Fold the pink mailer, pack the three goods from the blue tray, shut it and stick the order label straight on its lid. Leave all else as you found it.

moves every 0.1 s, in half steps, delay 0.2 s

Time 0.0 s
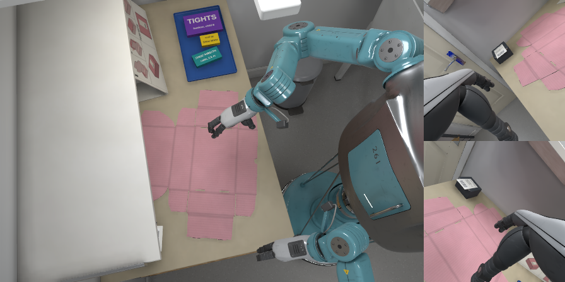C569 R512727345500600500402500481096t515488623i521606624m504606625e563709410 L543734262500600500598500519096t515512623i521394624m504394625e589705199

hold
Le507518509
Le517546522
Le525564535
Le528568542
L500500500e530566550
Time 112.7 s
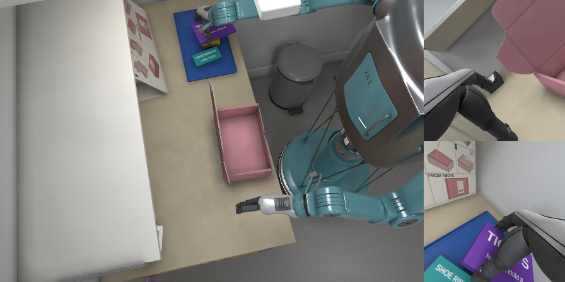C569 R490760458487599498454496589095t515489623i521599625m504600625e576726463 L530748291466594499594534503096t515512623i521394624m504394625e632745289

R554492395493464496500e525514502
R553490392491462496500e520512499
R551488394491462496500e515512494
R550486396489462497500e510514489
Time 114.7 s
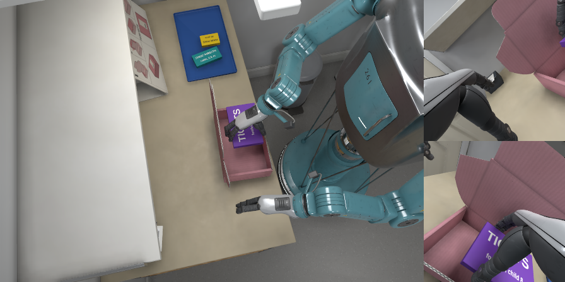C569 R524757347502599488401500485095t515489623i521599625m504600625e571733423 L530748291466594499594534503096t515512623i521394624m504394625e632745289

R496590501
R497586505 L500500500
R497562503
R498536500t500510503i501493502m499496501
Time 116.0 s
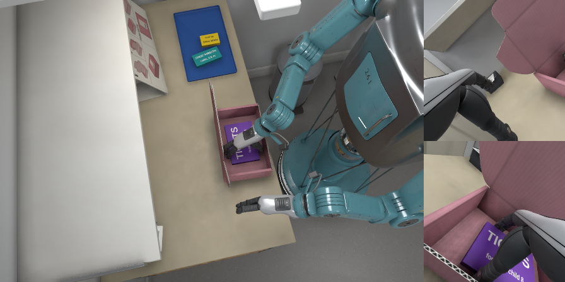C569 R523779345502599488401500485096t515485622i521605624m504605625e577737422 L530748291466594499594534503096t515512623i521394624m504394625e632745289

R500494500t500502501
R500468500e486492503
R500438500
R502420500
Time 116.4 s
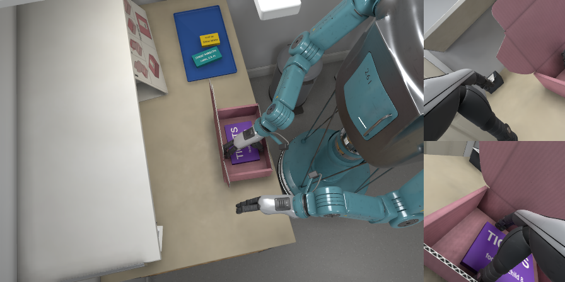C569 R523778345502599488401500485096t515485621i521609623m504610623e577737422 L530748291466594499594534503096t515512623i521394624m504394625e632745289

R506420500
R508420500
R509426502
R506452500
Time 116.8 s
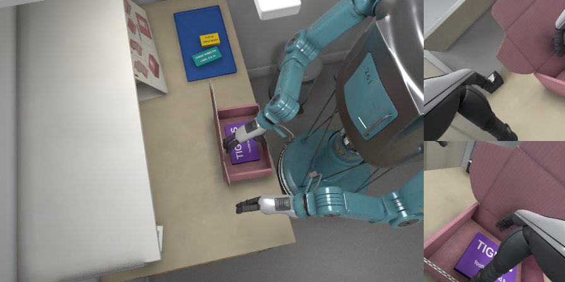C569 R524762345502599488401500485096t515485621i521609623m504610623e573735421 L530748291466594499594534503096t515512623i521394624m504394625e632745289

R502482500
hold
hold
hold
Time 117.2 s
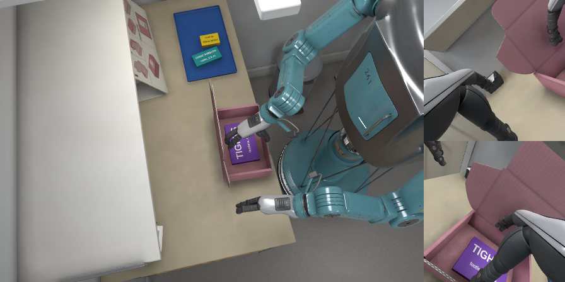C569 R525754345502599488401500485096t515485621i521609623m504610623e570733420 L530748291466594499594534503096t515512623i521394624m504394625e632745289

R496488542490506502500t500505502i500494502m500495502e504506548
R491478587479512505500t500510503i500489503m500489502
R490488612476520504500t500511503i500489503m500488502
R490506612480526501500i500492501m500489500
R489516608485532500500i500494500m500495500
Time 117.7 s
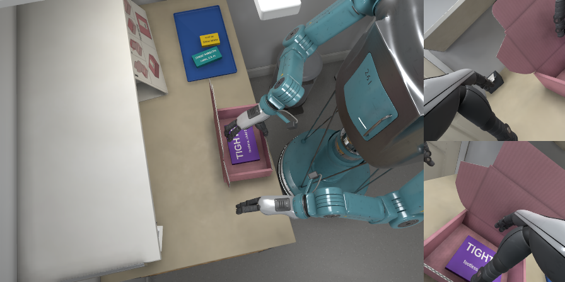C569 R524752353499598481401497489096t515489623i521604624m504605625e572734429 L530748291466594499594534503096t515512623i521394624m504394625e632745289

R486516607492534500500t500505500m500495500
R484512607496534499500i500497500e536496567
R482510608500536500500e528490559
R478508607504540499500i500497500
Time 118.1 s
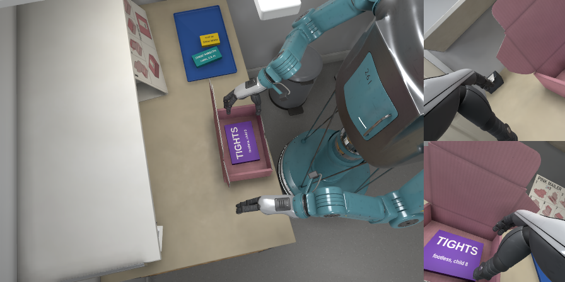C569 R522753376493595471401497511082t515497625i521594625m504595625e582737447 L530748291466594499594534503096t515512623i521394624m504394625e632745289

R475508603508542498500t500505501i500495501m500497500
R468512599512542497500t500501500i500499500m500499500
R458516595514544497500i500501500
R450518587513544495500m500501500e478492495
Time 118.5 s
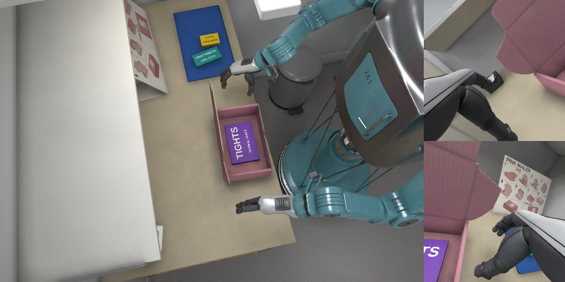C569 R517755398486596475407497538076t515501625i521591626m504592625e587735457 L530748291466594499594534503096t515512623i521394624m504394625e632745289

R444516580513544493500e468490490
R441510583510544491500i500501500e461488483
R442504587510546489500e456484480
R445500591509548487500e449480480
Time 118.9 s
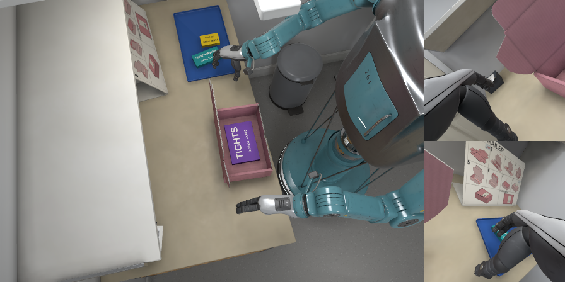C569 R507759418484598488424496565075t515501625i521592626m504592625e584733457 L530748291466594499594534503096t515512623i521394624m504394625e632745289

R447504590508546483500e447474478
R455528582506538482500e453476479
R465548567504528484500
R481540538504514491500
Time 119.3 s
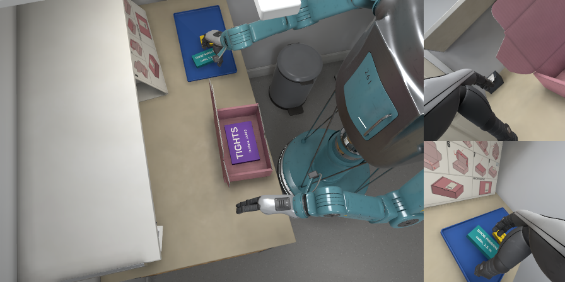C569 R495760437492600498449498586076t515501625i521592626m504592625e574729453 L530748291466594499594534503096t515512623i521394624m504394625e632745289

hold
hold
R502500500500500500500
hold
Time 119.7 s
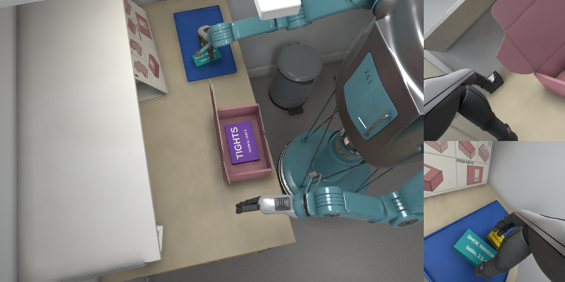C569 R491766446500600501461500592076t515501625i521592626m504592625e569727450 L530748291466594499594534503096t515512623i521394624m504394625e632745289

hold
R497518497500498500500
R496538493498496500500t500504500i500498500m500498500
R497548495t500501500i500499500
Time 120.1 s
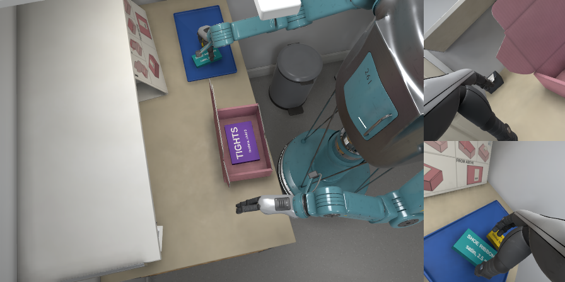C569 R491766446500600500461500592076t515501625i521592626m504592625e569727450 L530748291466594499594534503096t515512623i521394624m504394625e632745289

R499546496t500502500m500499500
R500540498t500506500i500496500m500497500
R500530500t500501500i501500500m500499500
R500516500t500505500i500497500m500498500
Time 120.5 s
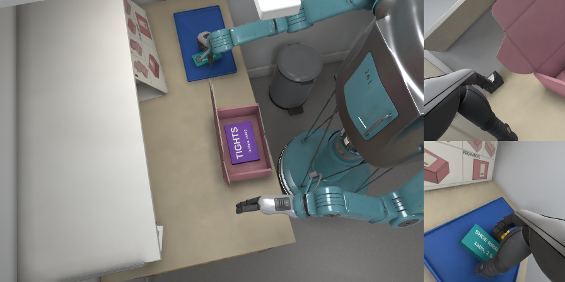C569 R490775445500600500459500591073t515503625i521591626m504591625e570728448 L530748291466594499594534503096t515512623i521394624m504394625e632745289

R500506500t500498500i500501500m500501500
hold
hold
Rt500502500i500498500m500497500
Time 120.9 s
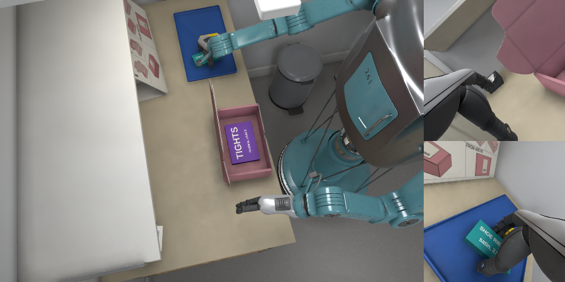C569 R490779445500600500459500591069t515506625i521589626m504589625e570729447 L530748291466594499594534503096t515512623i521394624m504394625e632745289

Rt500504500i500496500m500495500
hold
Rt500504500i500496500m500495500
Rt500504500i500496500m500495500
Ri500496500m500495500
Rt500504500i500496500m500495500
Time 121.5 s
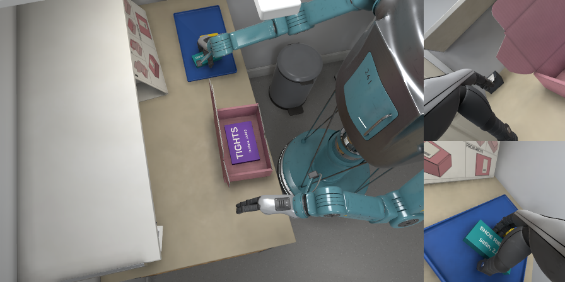C569 R490779445500600500459500591062t516509625i521586626m504585625e570729447 L530748291466594499594534503096t515512623i521394624m504394625e632745289

Rt500504500i500495500m500495500
Ri500495500m500495500
Rt499499500i500495500m499500500
Rt500502500i500499500m500499500
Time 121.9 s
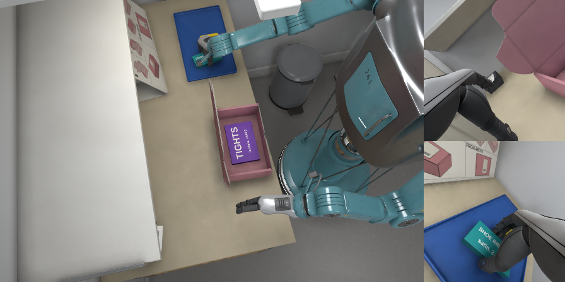C569 R490779445500600500459500591052t516512625i521580626m504579625e570729447 L530748291466594499594534503096t515512623i521394624m504394625e632745289

Rt500507499i500497499m500498499
Rt501513498i500495499m500497499
Ri500494499m500496499
R500498500t500512498i500492499m500495499
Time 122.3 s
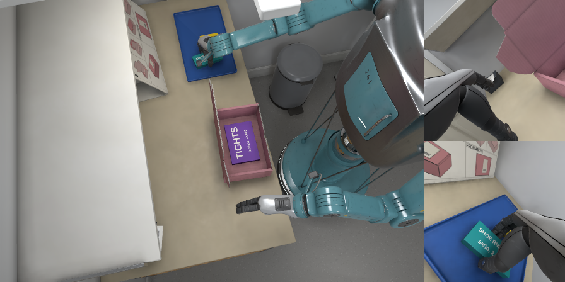C569 R490779445500600500459500591051t515513624i521579625m504579625e570729447 L530748291466594499594534503096t515512623i521394624m504394625e632745289

R500482500t500512499m500494499
R500462500
R500452500
R500454500
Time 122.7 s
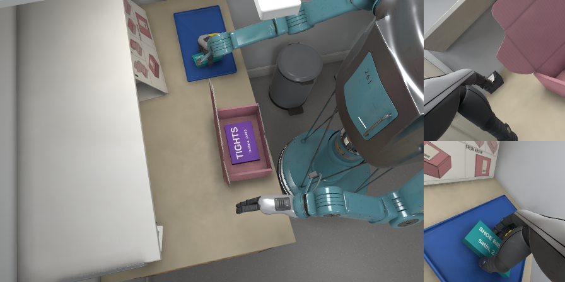C569 R490775445500600500459500591050t515514624i521579625m504579625e570729448 L530748291466594499594534503096t515512623i521394624m504394625e632745289

R499470502
hold
hold
hold
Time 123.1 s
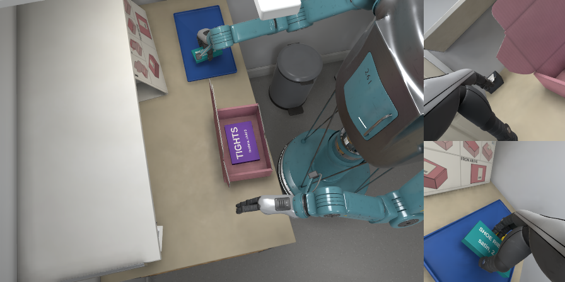C569 R490769445500600500459500591050t515514624i521579625m504579625e569728449 L530748291466594499594534503096t515512623i521394624m504394625e632745289

R515470471497484505500e516504521
R531444443493468512500
R546450420491458515500
R552474406493454514500
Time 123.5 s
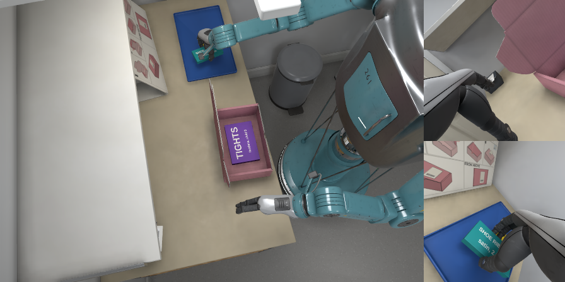C569 R492765441497600498452500588050t515514624i521579625m504579625e570728450 L529748291466594499594534503096t515512623i521394624m504394625e632745289

R554488404499452511500
R556492405500452508500e530512511
R557488407501452506500
R558484403503452503500
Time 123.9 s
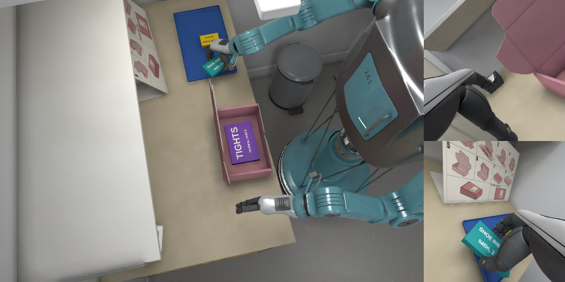C569 R502759422489599493427497568050t515514624i521579625m504578625e579732455 L530748291466594499594534503096t515512623i521394624m504394625e632745289

R550482398506452500500
R541480394508452498500
R530480391507452496500e467498459
R521480389507452494500e458494451
